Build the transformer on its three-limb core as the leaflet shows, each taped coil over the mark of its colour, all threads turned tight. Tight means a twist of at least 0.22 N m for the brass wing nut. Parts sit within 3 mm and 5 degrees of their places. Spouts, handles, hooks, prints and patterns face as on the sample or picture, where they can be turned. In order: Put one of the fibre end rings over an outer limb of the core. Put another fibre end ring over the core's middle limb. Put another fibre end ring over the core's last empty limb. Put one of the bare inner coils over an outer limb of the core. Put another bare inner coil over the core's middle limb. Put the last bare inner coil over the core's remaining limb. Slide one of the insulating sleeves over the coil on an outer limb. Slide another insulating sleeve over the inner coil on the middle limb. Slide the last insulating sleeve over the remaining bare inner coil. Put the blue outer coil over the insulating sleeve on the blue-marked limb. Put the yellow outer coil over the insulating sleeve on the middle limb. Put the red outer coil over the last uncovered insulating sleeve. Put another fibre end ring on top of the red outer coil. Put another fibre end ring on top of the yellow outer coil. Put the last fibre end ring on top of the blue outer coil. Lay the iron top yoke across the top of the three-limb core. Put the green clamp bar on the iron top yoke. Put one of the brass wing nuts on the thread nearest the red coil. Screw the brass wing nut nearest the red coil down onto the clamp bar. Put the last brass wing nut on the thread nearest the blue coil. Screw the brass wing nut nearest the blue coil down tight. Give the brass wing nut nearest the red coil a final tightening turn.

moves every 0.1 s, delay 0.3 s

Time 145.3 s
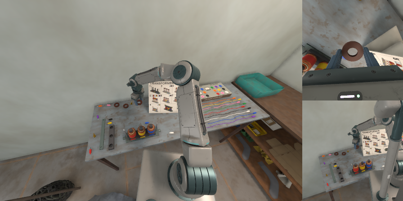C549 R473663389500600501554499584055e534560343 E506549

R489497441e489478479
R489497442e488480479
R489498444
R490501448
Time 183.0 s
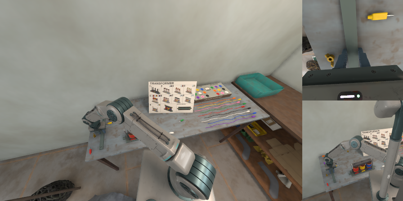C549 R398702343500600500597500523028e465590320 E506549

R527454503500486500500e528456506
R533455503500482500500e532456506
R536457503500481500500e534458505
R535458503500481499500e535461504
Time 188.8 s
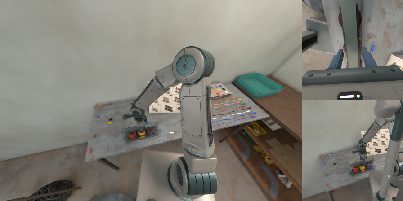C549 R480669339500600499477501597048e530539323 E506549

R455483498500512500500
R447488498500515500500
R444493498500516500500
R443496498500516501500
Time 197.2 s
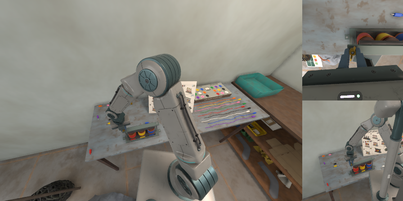C549 R451666332500600500598500522016e503539312 E506549

R500501499499537501500
R500501499500522500500
R500501499500509500500
hold
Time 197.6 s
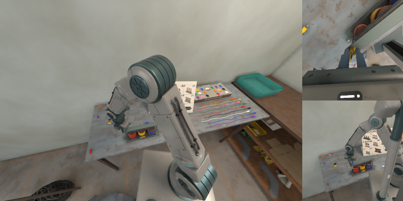C549 R451666333499600500589500455016e499538306 E506549

hold
R500501499500500500532
hold
hold
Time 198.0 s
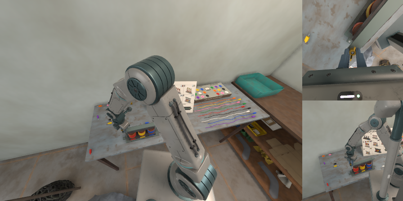C549 R451666332500600500583500444016e497538304 E506549

hold
hold
R500496500
R501493499
R504492497
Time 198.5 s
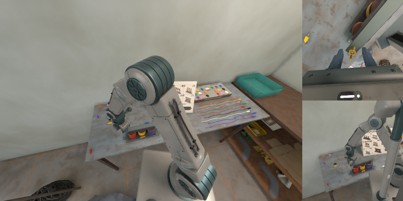C549 R451667332500600500583500444048e497538304 E506549

R508494496
R513497503500498500500
R517499510500496500500
R520500510500495500500
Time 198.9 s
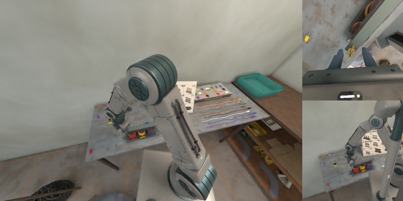C549 R452664332500600500583500444048e499536303 E506549

R520500503500495500500
R517500493500495499500
R512500486500495499500
R506500480500495500500
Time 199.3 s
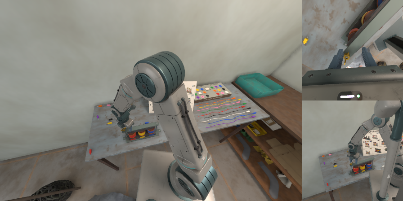C549 R459664334499600500585501448048e503535304 E506549

R500500478500495500500
R491500479500495500500
R485500483500495500500
R481500492500495500500
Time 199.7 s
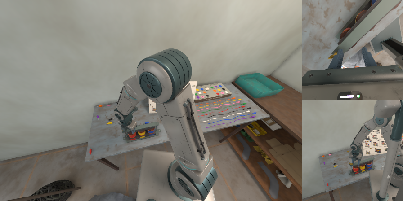C549 R462664329499600500589501454048e505533302 E506549

R481500500500495500500
R483500509499495500500
R487500516500495500500
R494500523500496500500
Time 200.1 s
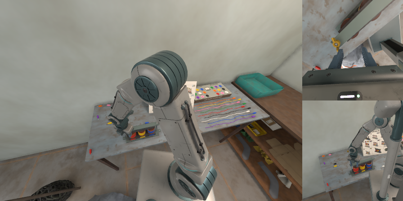C549 R457664324500600501592500460048e502533299 E506549

R501500524500496501500
R509500523500495501500
R516500520500495500500
R520500512500495500500
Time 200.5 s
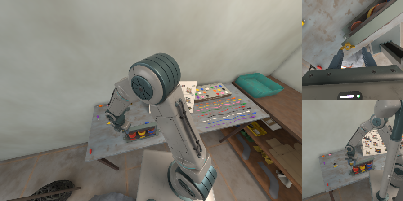C549 R453664330500600500594500466048e500535303 E506549

R521500503500496500500
R518500493501496500500
R515500486501496499500
R508500480500495499500
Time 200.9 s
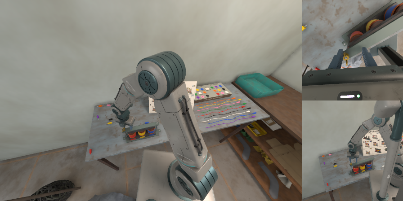C549 R459664336499600500596501473049e504536307 E506549

R501500478500495500500
R493500479500495500500
R487500482500495500500
R482500491499495500500
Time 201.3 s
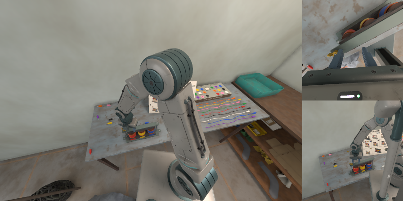C549 R463664331500600500598500478048e507533304 E506549

R480500499499495500500e494506507
R482500508500495500500
R485500516500495500500
R492500522500495500500
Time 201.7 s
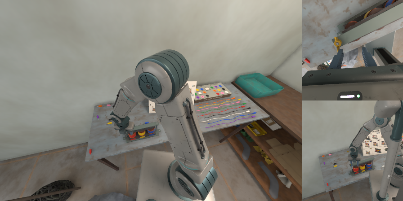C549 R458664325500600500599500485048e504533302 E506549

R499500526500495501500
R507500524500495501500
R513500521500495500500
R517500512500496500500
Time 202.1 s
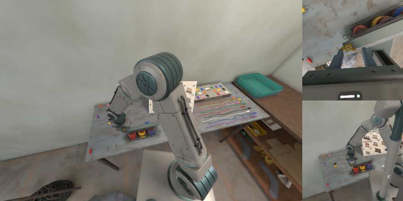C549 R453664331501600500600499492048e503536306 E506549

R519500504501496500500
R519500494501495500500
R517500486500495500500
R510500479500495500500
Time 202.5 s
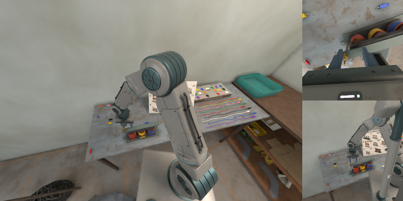C549 R458664338500600500600500499049e506537310 E506549

R503500477500495499500
R495500478500495499500
R488500483500495500500
R483500491500495500500
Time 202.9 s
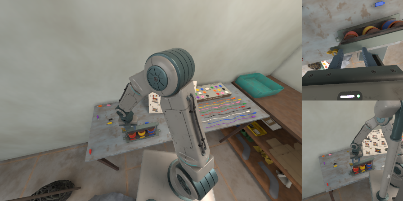C549 R463664333499600501600501505048e509534308 E506549

R481500499500495500500
R481500508500495500500
R483500515499495500500
R489500522500495500500
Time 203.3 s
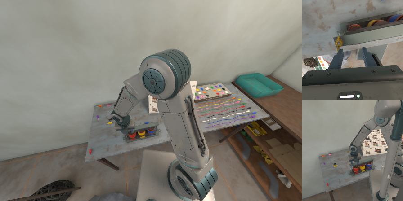C549 R459664327500600501599500512048e506534305 E506549

R496500525500496501500
R504500524500496501500
R511500520500495500500
R517500512500495500500
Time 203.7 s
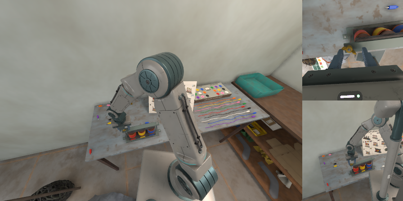C549 R453664333501600500598499519048e504537309 E506549

R519500504500495500500
R520500494500496500500
R518500486500495500500
R511500480501495500500
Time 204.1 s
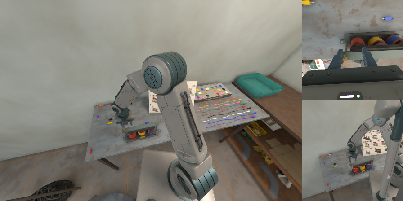C549 R457664340499600500597501525049e507538313 E506549

R505500478500495499500
R497500478500495499500
R490500483500495500500
R484500490500495500500
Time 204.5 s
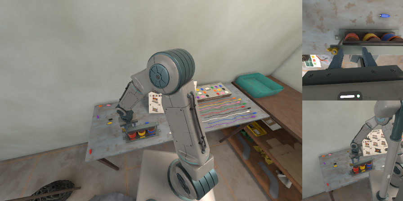C549 R463665335499600501595500532048e510535310 E506549

R480500498500495500500
R480500507500495500500
R482500514500496500500
R490500512499497500500e500507512
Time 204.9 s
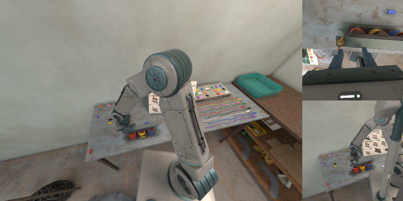C549 R459665329500600501593500538048e508535308 E506549

hold
R500500502
hold
hold
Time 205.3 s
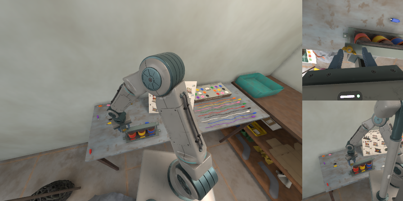C549 R453665333500600500590500543048e505538311 E506549

hold
hold
R500493503501501500500
R500487507
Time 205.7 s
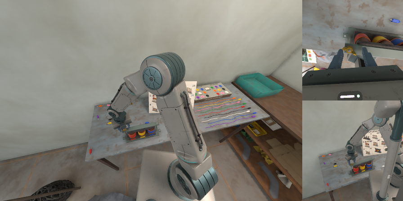C549 R453665333500600500590500543048e506538312 E506549

R499484521502502501500
R498489535502503501500
R497499547503505501500
R497510553503505501500
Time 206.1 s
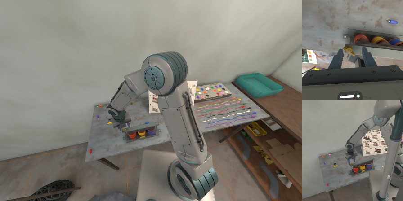C549 R453661335500600501591500542048e507537311 E506549

R497516555503505502500
R497518556503505502500
R497519556504506502500
R496519555504505501500
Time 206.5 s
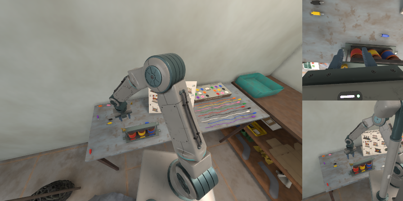C549 R452662354499600504593500537048e507540317 E506549

R496519554504505501500
R497519555504505501500
R497519555504506501500e496535526
R497519555504505501500
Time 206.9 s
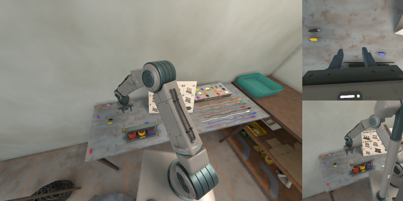C549 R451669376497600509596500530048e504551328 E506549

R497519555504505501500
R497519554504505501500
R497518551504505501500
R497516546504505501500
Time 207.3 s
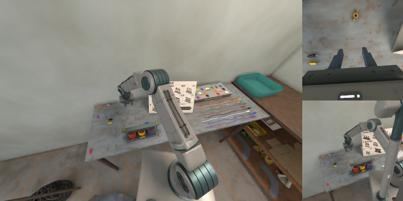C549 R450677398497599514597500522048e502565338 E506549

R497511534503503501500
R498507522502502501500
R499503511
hold
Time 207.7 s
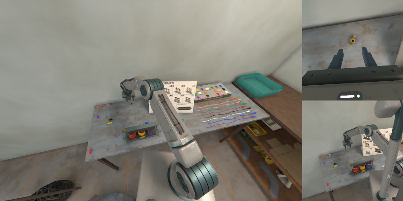C549 R449684418497598518599500516048e499582346 E506549

hold
hold
hold
R500507500
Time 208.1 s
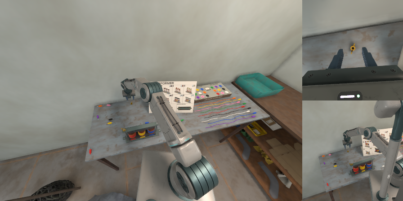C549 R448686422497598519599500515048e498589348 E506549

R500516500
R499529500
R499535500
R500532500
R501523500
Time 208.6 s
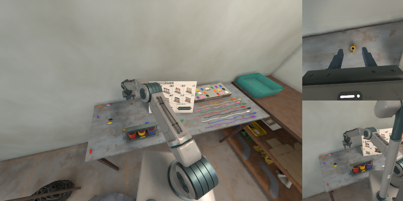C549 R448689422497598520599500515048e498591348 E506549

R500511501
R500504500
hold
hold
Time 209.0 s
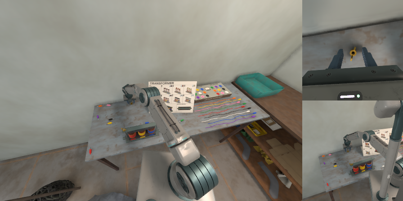C549 R448701422497598519599500515048e496599349 E506549

hold
R500500500500500500462
hold
hold
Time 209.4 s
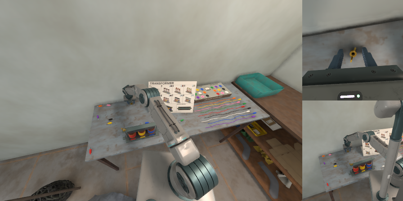C549 R448702422497598520599500515048e496600349 E506549

hold
R501496499
R502489498
R506480494500501500500
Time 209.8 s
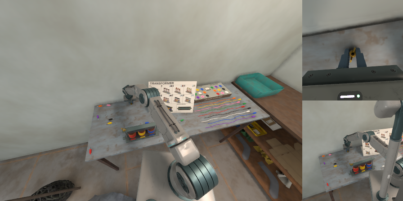C549 R448702422497598520599500515016e496600349 E506549

R513472485500503500500
R522470474500505500500
R530472464500506500500
R534477459499507500500
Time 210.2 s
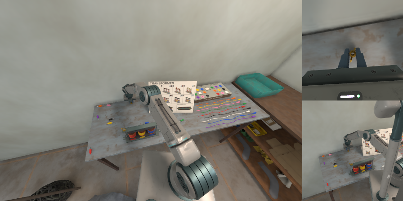C549 R450697420497598520599500514016e497596349 E506549

R535479458499508500500
R535480457499508499500
R535479457500507499500e514456475
R535479457499507500500e515459474
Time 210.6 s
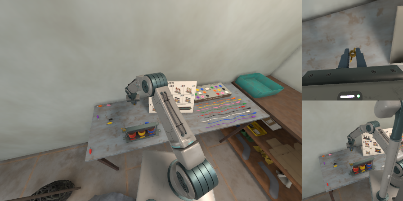C549 R461686406498598520600501505016e502573343 E506549

R536479458499507500500e515461472
R536479458499507500500e513464470
R534479457500507499500e513466468
R535480458500508499500e514468467
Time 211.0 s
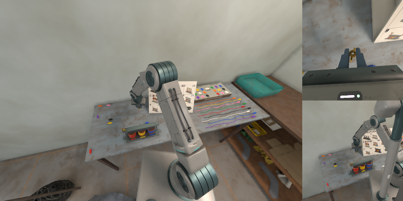C549 R475678389500598520600501495016e507554332 E506549

R535480458499508500500e516470466
R535479458499507500500e517472465
R535479458499507500500e519473463
R534482459500507499500e518477464
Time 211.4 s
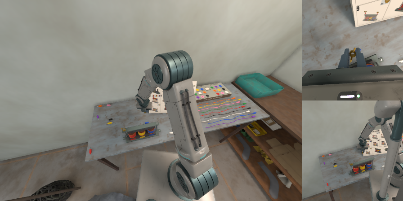C549 R489669372503598520599500485016e513540320 E506549

R533487461499507500500e517481467
R527492468499506500500e513487474
R520497477499504500500e508492483
R511500487500502499500e504496491
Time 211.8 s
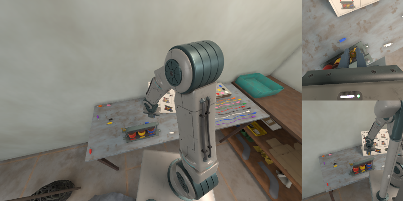C549 R503662355505598520597500475016e520529305 E506549

Re501498497
R501500498
hold
hold
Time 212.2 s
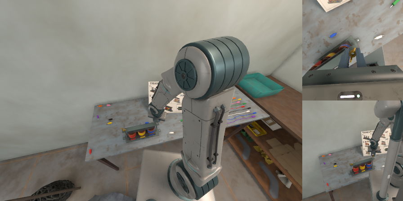C549 R510660347506598519595500470016e524525297 E506549

R500503502
R500507502
R500509502
R500508500
R500505500
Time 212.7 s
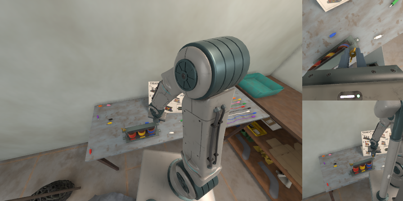C549 R510661347506598519595500470016e524525297 E506549

hold
hold
hold
R500502500
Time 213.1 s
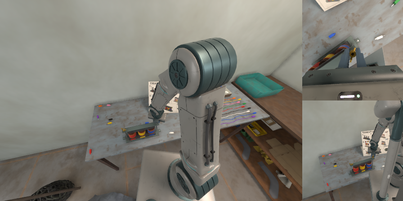C549 R510664347506598519595500470016e521527300 E506549

R500505500
R500506500
R500505500500502500500
R500502500501508501500
R500501500501515501500
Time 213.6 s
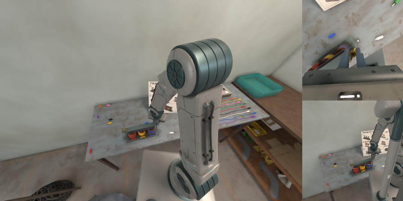C549 R510665347506598519595500470016e520527301 E506549

R501501500500520500500
R501501500500521500500
R501501500500521501500
R500501499500520500500
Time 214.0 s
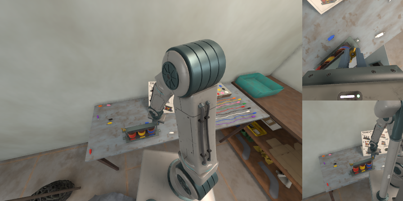C549 R510666347508598518591500458016e518528301 E506549

R500501499500520500500
R500501499500520500500
R500501499500521501500
R500501499500521501500
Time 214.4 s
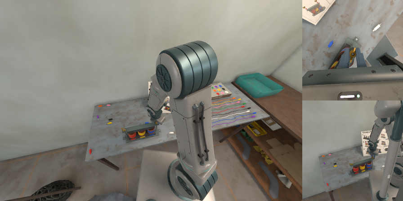C549 R510666347513598515575500434016e515529301 E506549

R500501499500521500500
R500501499500519500500
R500501499500513500500
hold
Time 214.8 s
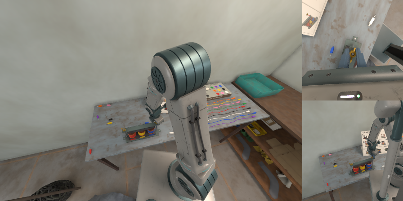C549 R511666347517598511554500416016e512530301 E506549

hold
R500500500
hold
hold
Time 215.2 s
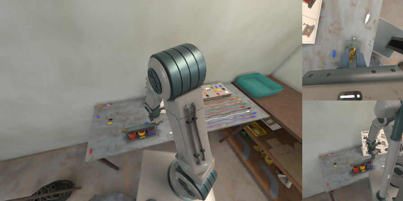C549 R511666346518598508541500409016e511530301 E506549

hold
R500500500500500500532
hold
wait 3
R499500499498500504500
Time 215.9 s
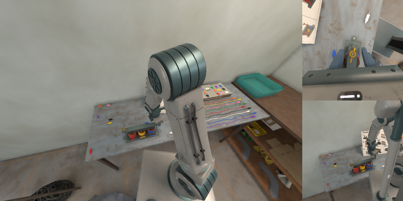C549 R511666346518598508541500409048e511530301 E506549

R497499499496500509500
R497498499494500513500
R497497499494500513500
R498497499496500509500
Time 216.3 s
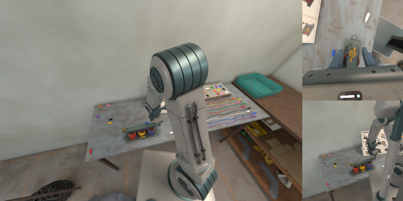C549 R511666346515599507541500409048e512530301 E506549

hold
hold
R500501499500500501500
hold
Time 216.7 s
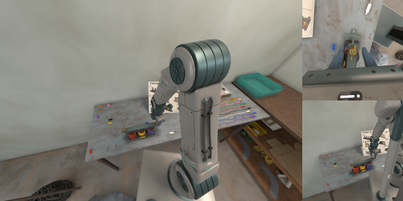C549 R509665346501600500541500409048e522529305 E506549

R500500500
R500499499
R502497495
R508496493
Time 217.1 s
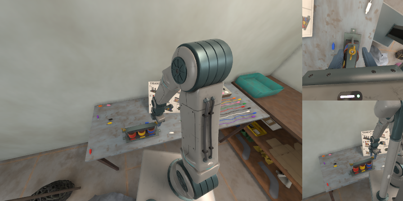C549 R509665346500600500541500409048e524529305 E506549

R516497497500498500500
R521499499500497500500
R521501495500497500500
R516501487500497499500
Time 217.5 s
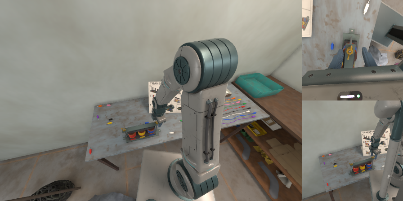C549 R511664344500600500541501409048e525528303 E506549

R507500481500496499500
R497500479500496500500
R488500480500496500500
R481500485499497500500
